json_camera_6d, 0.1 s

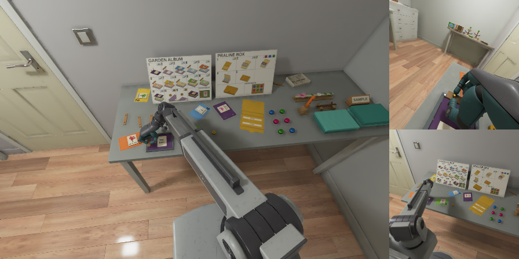R -247 79 952, -2 79 61, -99 6 -11, 0, tips 17 34 104, 19 60 104, 7 32 70, -8 29 64, -17 31 56. Base. Camera 864, 0 -57 -82
{"arm": {"position": [-0.247, 0.079, 0.952], "rotation": [0.123, 0.608, -0.785, -0.992, 0.062, -0.108], "gripper": 0.000, "thumb": [0.017, 0.034, 0.104], "index": [0.019, 0.060, 0.104], "middle": [0.007, 0.032, 0.070], "ring": [-0.008, 0.029, 0.064], "little": [-0.017, 0.031, 0.056]}, "base": [0.000, 0.000, 0.000]}

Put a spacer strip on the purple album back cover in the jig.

{"arm": {"position": [-0.248, 0.078, 0.954], "rotation": [0.123, 0.608, -0.785, -0.992, 0.062, -0.107], "gripper": 0.000, "thumb": [0.017, 0.040, 0.100], "index": [0.020, 0.053, 0.100], "middle": [0.007, 0.032, 0.070], "ring": [-0.008, 0.029, 0.063], "little": [-0.016, 0.031, 0.057]}, "base": [0.000, 0.000, 0.000]}
